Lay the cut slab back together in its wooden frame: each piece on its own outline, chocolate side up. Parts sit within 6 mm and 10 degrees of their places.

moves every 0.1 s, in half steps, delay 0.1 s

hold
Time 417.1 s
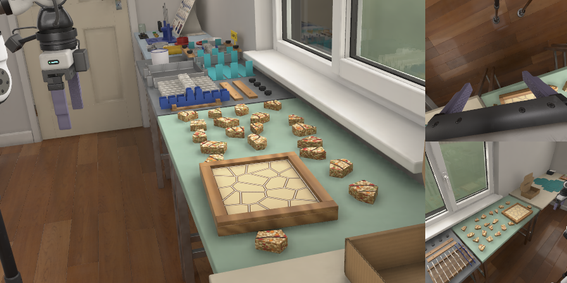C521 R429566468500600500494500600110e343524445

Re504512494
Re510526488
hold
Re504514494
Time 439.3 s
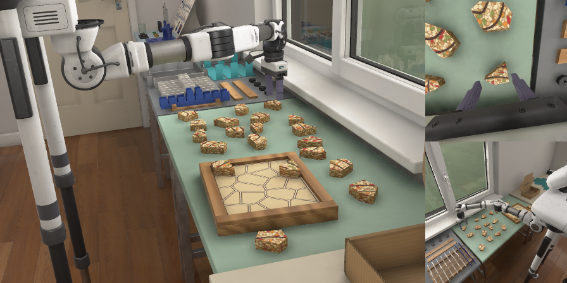C521 R546622663501600499466501594066e499557586

R502530500
R500530500
R500522500
R500514500500500500497
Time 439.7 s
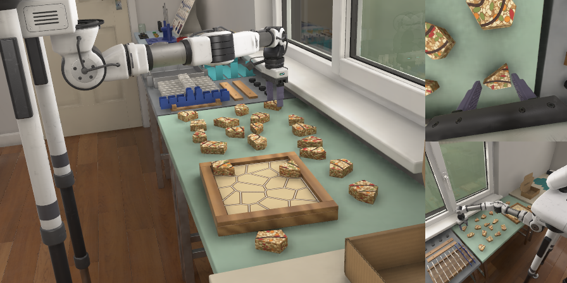C521 R546628663501600499466501594066e499560586

hold
hold
hold
R500500500500500500497
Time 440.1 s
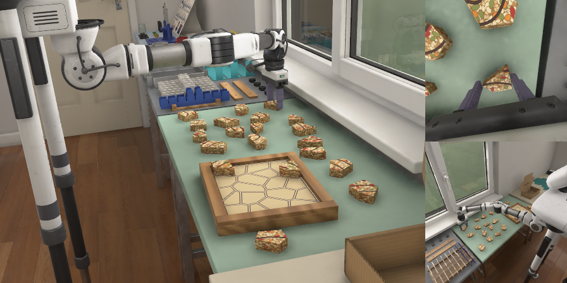C521 R546629663501600499466501594063e499561586

hold
R500500500500500500497
hold
R500500500500500500497
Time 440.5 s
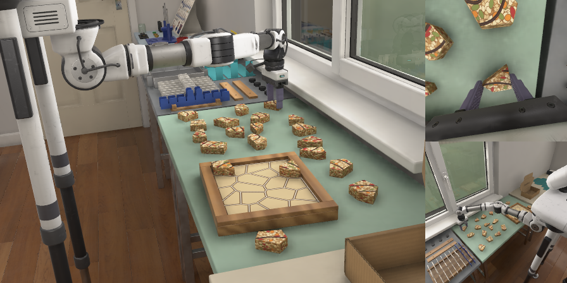C521 R546629663501600499466501594057e499561586

hold
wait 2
R500472500500500500497
R500446496502498502500
R500436476500490500500e509460464
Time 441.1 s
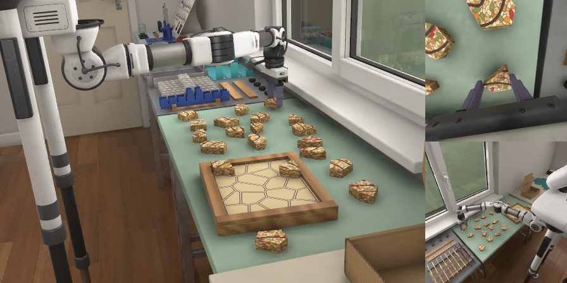C521 R546623662500600500466500594057e499558585

R499442450498478498500e517458436
R498458420500466498500e524466404
R498476398500458500500e522480384
R500490384500452500500e516490378
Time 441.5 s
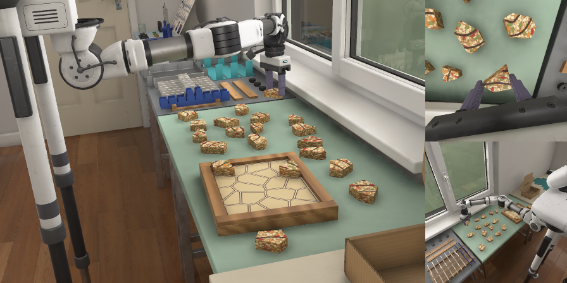C521 R546614646502600500445501583056e503551566

R498498378500448500500e506492374
R498500374500448502500e496492376
R498500374500448502500e488496382
R498500374500448500500e480500384
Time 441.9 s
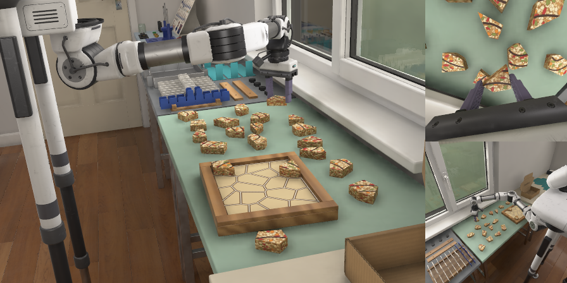C521 R545614623501600500420501560056e504549545

R496500374500448500500e472498389
R496500374500448502500e466498397
R498500376498448502500e460500403
R498500376498448500500e454504405
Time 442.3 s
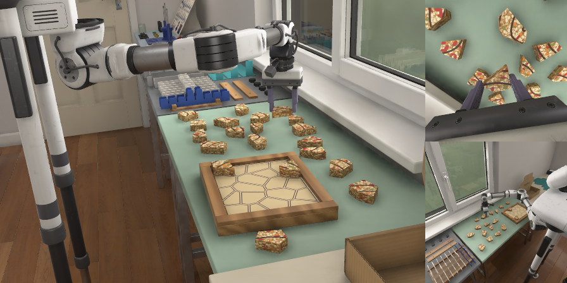C521 R544614592500600501402500520056e496549515

R498500376500448500500e450504411
R496500374500448500500e446502417
R496500374498448500500e443500423
R498500376498448500500e443502431
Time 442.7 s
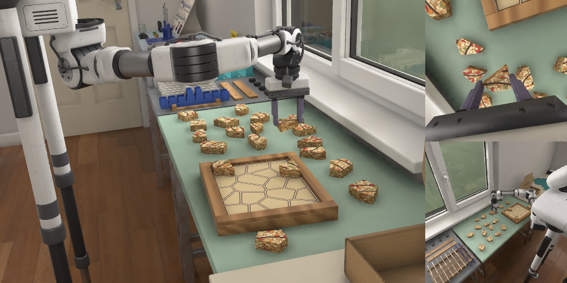C521 R544614568500600501401500485056e487550500

R496500376498446502500e441502437
R496500376500446502500e439502441
R498500376500448500500e443506449
R498500376498448500500e441504453
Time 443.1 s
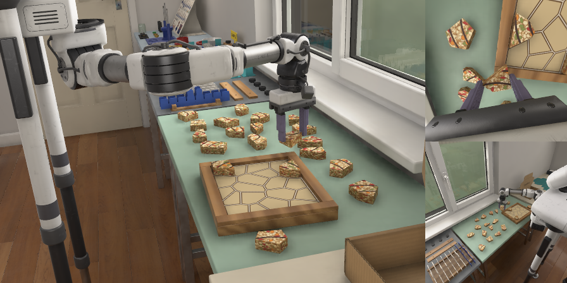C521 R543614541499600501415500448056e474550486

R496500376498448500500e443504459
R496500374498448500500e447504465
R496500376500448500500e453504471
R498500386500452500500e460504477
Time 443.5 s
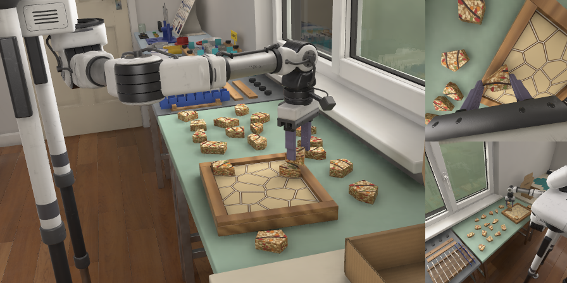C521 R542614510499600500445499417056e459552475

R498500400498456498500e468502483
R499506422498466498500
R499512444500476500500
R499510470500488500500
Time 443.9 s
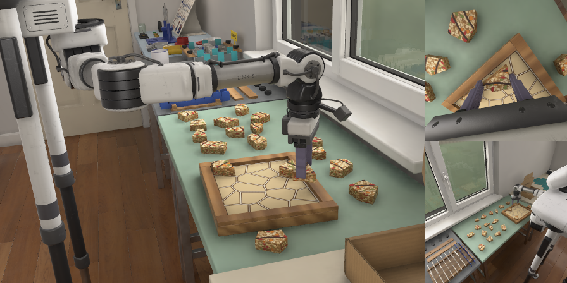C521 R542615492500600500468500405056e453553472

R500504492498496500500
hold
hold
R500506500
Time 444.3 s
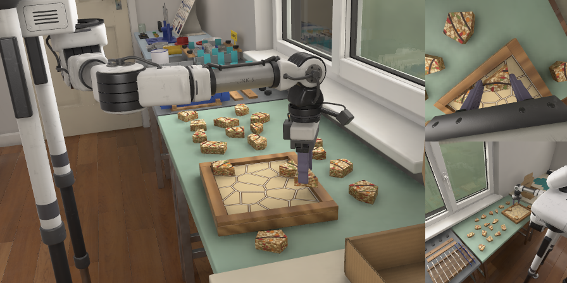C521 R541616491500600499470499405056e453554472

R500512500500500502500
R500520500
R500526500
R500526500
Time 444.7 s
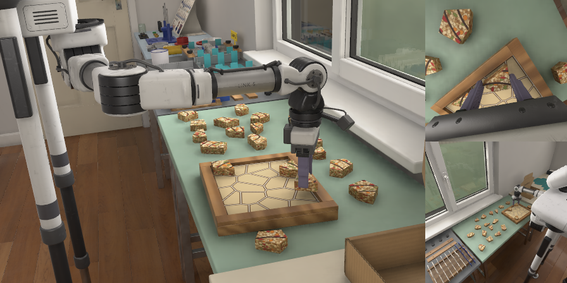C521 R541620491499600499470498405056e454556472

R500522502
R500516502
R500508500500500500506e498494500
Re500494500
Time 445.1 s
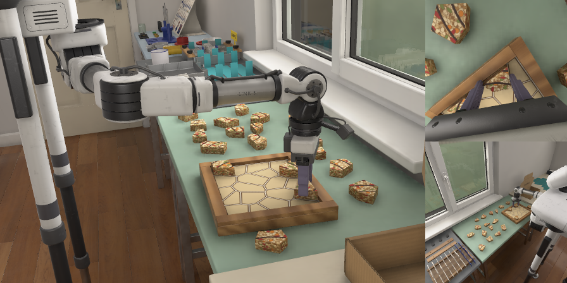C521 R541623491499600499470499405057e454558473

hold
hold
hold
R500500500
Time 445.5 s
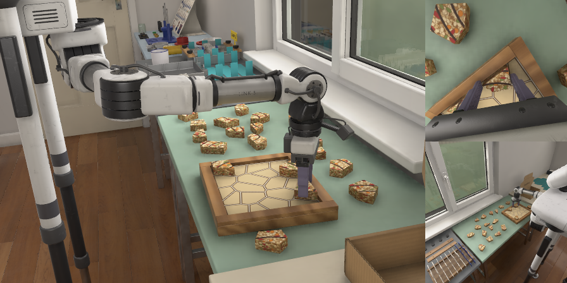C521 R541623491499600499470499405062e454557473

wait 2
R500482500500500498500
R504464502502502498500
R522462504500514500500
R548474505500530502500
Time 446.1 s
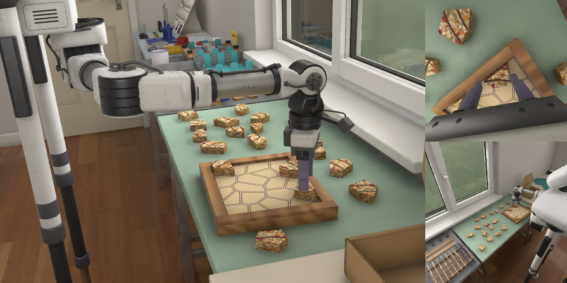C521 R542618491500600499468499405062e454556472

R576486509500548500500e575488543
R598494510500562500500
R602502512500566500500
R596516512498562498500
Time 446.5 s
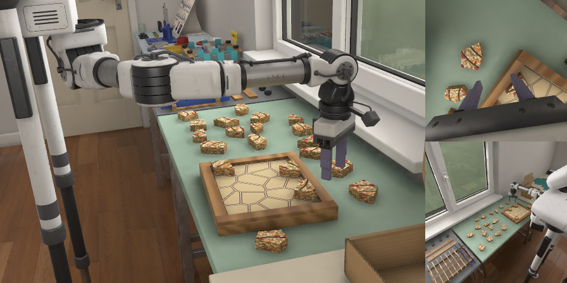C521 R563616493499600500430499428062e473555485

R578528509498550498500
R556532505498536498500
R528522501498518498500
R508508500
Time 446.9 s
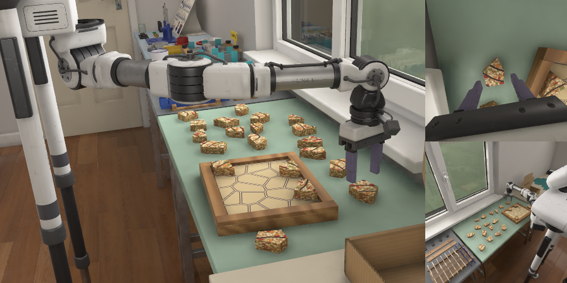C521 R575620495499600499414499450062e484558497

R500502498500500500500
hold
hold
R502512500
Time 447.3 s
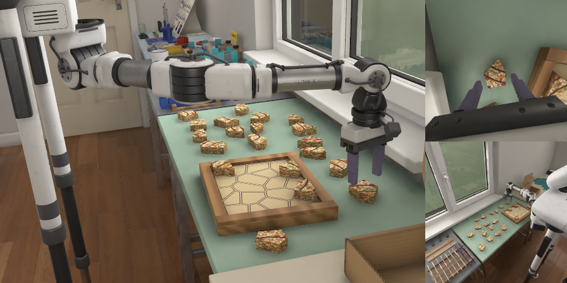C521 R575621495499600499413499450062e485559498

R502522500e498504502
R500530500
R500530500
R500526500
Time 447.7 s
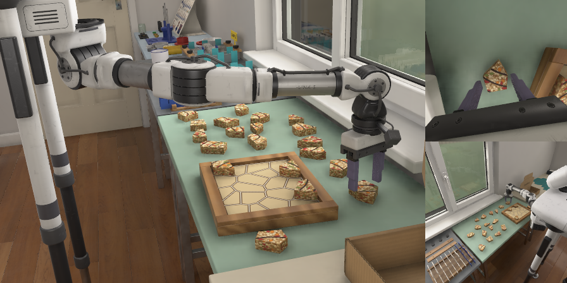C521 R576627495499600499413499450062e486561498

R500514500500500498497
R500506500
hold
hold
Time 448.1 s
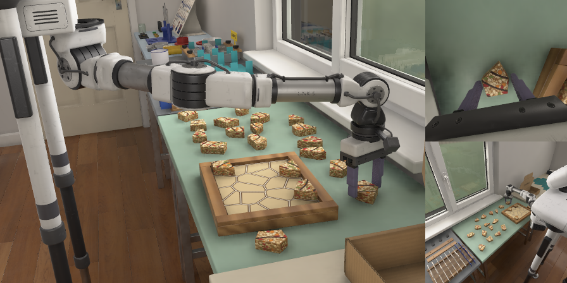C521 R576629495500600499413500450059e485562498

R500500500500500500497
hold
R500500500500500500497
R500500500
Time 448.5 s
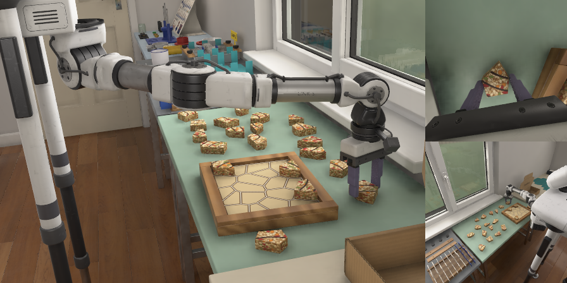C521 R576629495500600499413500450054e485562498

R500500500500500500497
hold
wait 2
R500472500502500500497
R498446502
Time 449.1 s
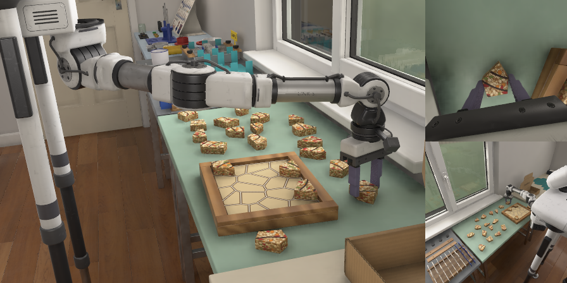C521 R576627495500600499413500450052e485561498

R482436512500504500500
R467442527498510500500e467462463
R447458543498514500500e453464451
R429474557500518500500e447474447
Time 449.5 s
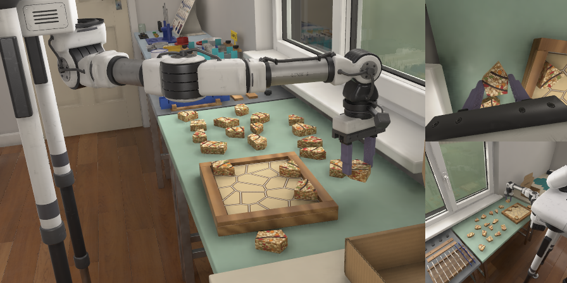C521 R569615500501600498410500455052e478554490

R419490566502520502500
R415496570502520502500
R415500570500522500500
R415500570500522500500e457488471
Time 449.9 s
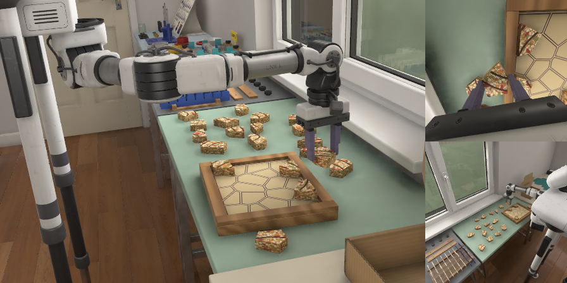C521 R553614513501600499405500468052e469552482

R421500566502520502500e470486481
R429502557502518502500
R445508545502514502500
R463512533500510502500
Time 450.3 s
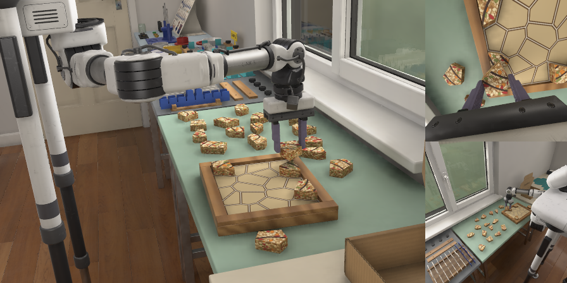C521 R536614526501600499402500482052e461550477

R480510518
hold
R500500500502500500500
hold
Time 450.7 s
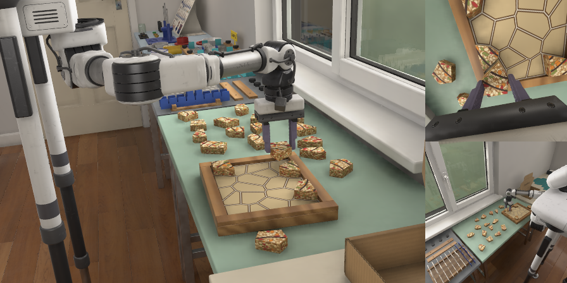C521 R533615530500600499401500485052e460551476

R500500500
R500506500
R500512498
R500520498
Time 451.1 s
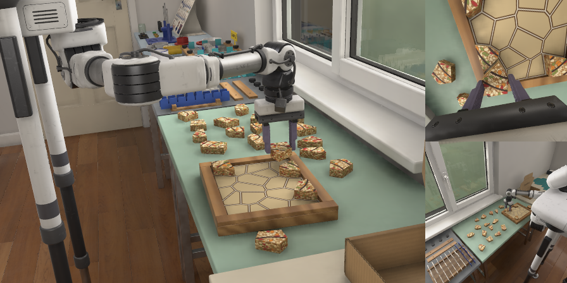C521 R533617530500600500401500485052e460552476

R500526500
R500526500e504508502
R500522500e498504498
R500516500
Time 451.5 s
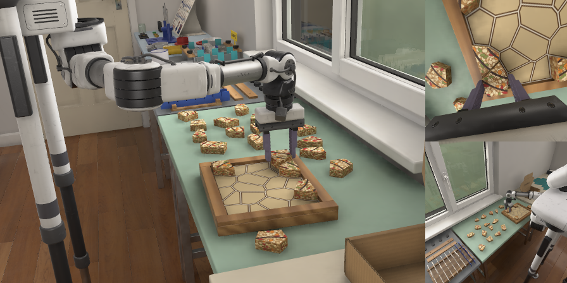C521 R533622529500600500401500485052e460554476

R500508500500500500506
R500502500
hold
hold
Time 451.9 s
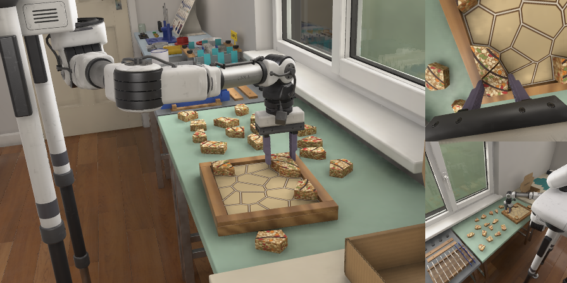C521 R533623529500600500401500485052e460555476

hold
hold
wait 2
R500482500
R498464504
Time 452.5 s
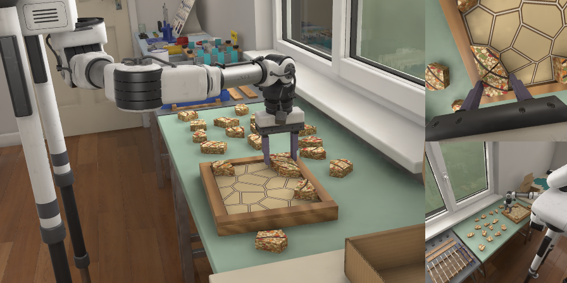C521 R533623530500600500401500485058e460555476

R494462522500494500500
R487474546500486500497
R477484574500480500500e524484518
R470492597500474500500e536488525
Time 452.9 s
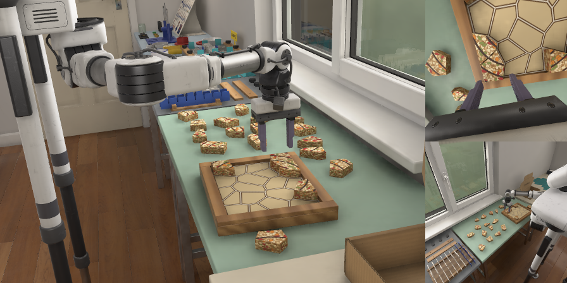C521 R531616536500600500402500478058e462552477

R466496609500468500500e547496533
R466498613500468500500e553502539
R464502615500468500500e557502547
R464502617500466500500e563500559
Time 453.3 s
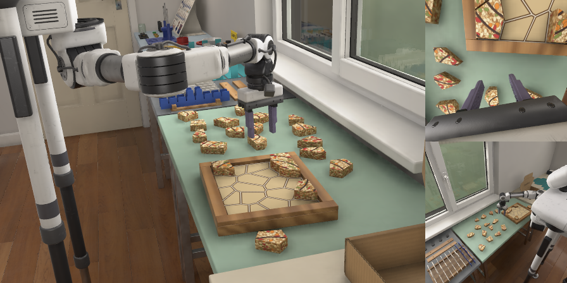C521 R522615563501600499412500453055e474550487

R464500617500466502500e563502563
R464500617502468502500e561502569
R464500617502468500500e559502577
R464500617500468500500e560502589
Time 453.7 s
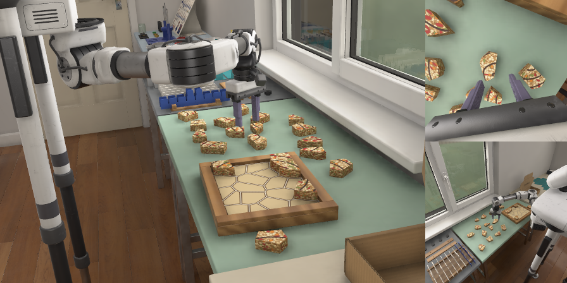C521 R515615586500600499424500435055e485550498

R462500617500468500500e556504595
R464502615502468500500e548502595
R468508605502470500500
R470516593500474500500
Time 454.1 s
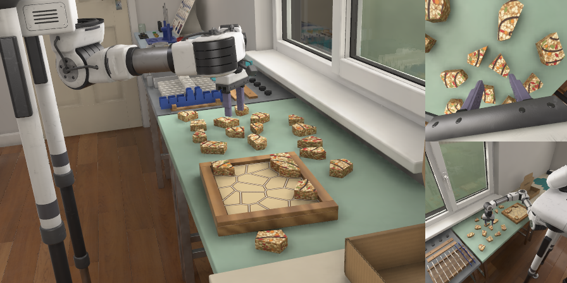C521 R506616613500600499444500417055e499551524

R477526572500480500500
R485530552500484500500
R493520528
R498506508502498500500
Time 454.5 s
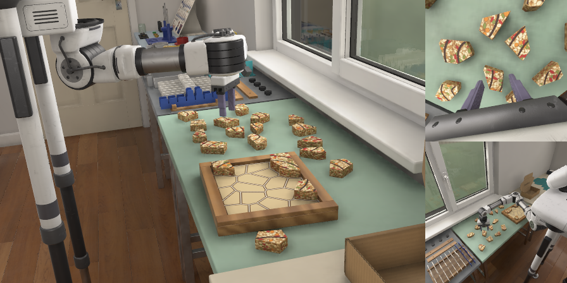C521 R503621625500600499454499411055e503555536

hold
R500500498
hold
hold
R500512500e500496500
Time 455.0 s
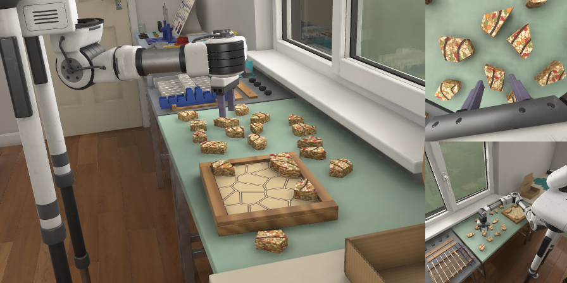C521 R503621625500600500454500411055e503555535

R500524500e500502502
R500530500
R502530500
R500524500
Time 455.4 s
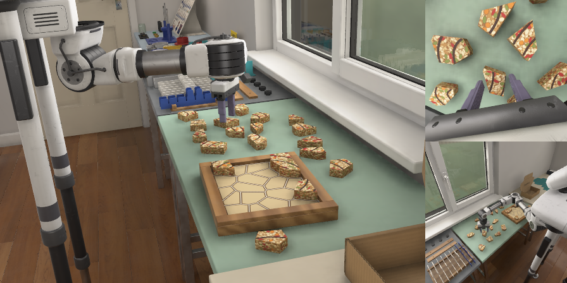C521 R503627625500600500454500411055e503557535

R500516500500500500497
hold
hold
R500500500500500500497
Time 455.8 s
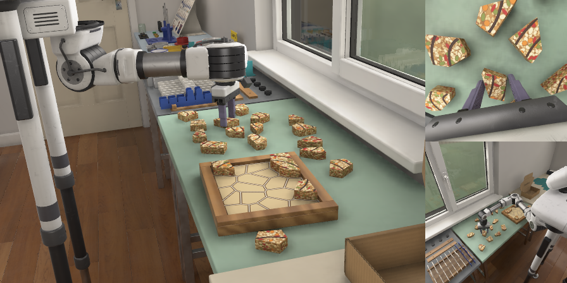C521 R503629625500600500454500411052e503558536

hold
R500500500500500500497
hold
R500500500500500500497
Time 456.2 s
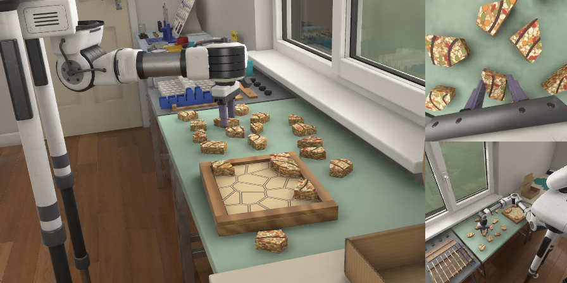C521 R503629625500600500454500411045e503558536

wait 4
R498472500500500500497
R500446496500502500500
R504436478500514500500
R505440454500530500500e485462454
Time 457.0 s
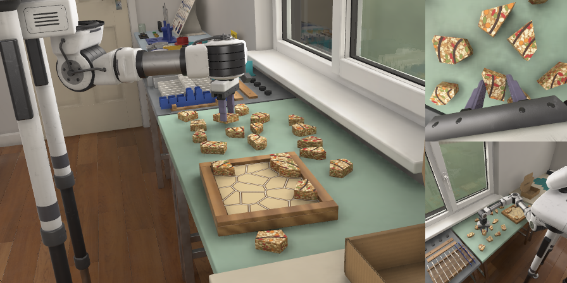C521 R503624625500600500454500411045e503556535

R511458426500550500500e477470430
R514476404500564500500e466480409
R516490392500572502500e456484399
R516498386500576502500
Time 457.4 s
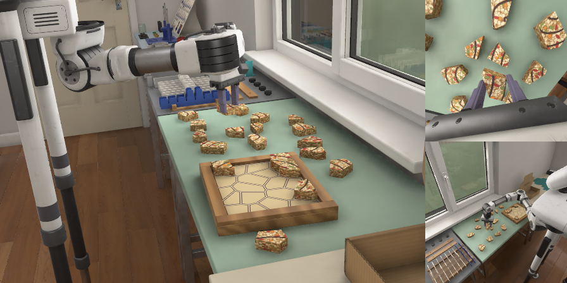C521 R505614610501600500426500432044e498550520

R516500384500578500500
R516500384498578500500e434492407
R516500386498576500500e430490415
R516500386500576500500e424492421
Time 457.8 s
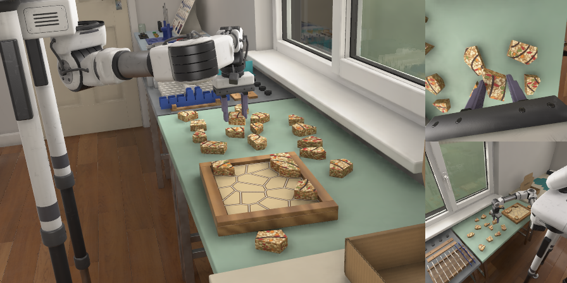C521 R508614585500600500401500485044e484548498

R516500384500578500500e421492428
R516500384500578502500e421492437
R516500386500578500500e421490445
R516500386498576500500e423494451
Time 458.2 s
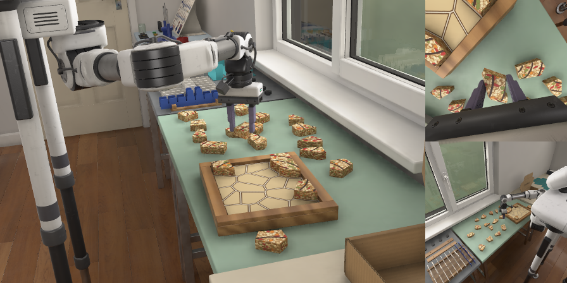C521 R512614560500600500409500542044e467547481

R514500394498570500500e433494463
R512502408500562500500e441494471
R511506428500548500500e458498481
R507510448500534500500
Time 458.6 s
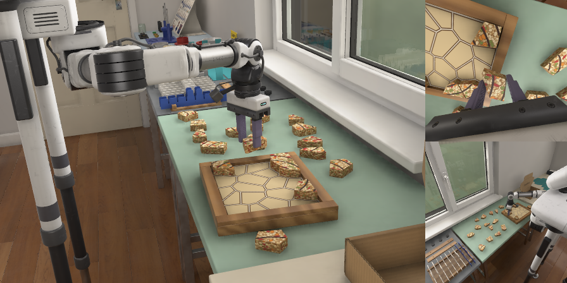C521 R515614535500600500448500585044e450545472

R504508474500518500500
R502504492
R502500500498500500500
hold
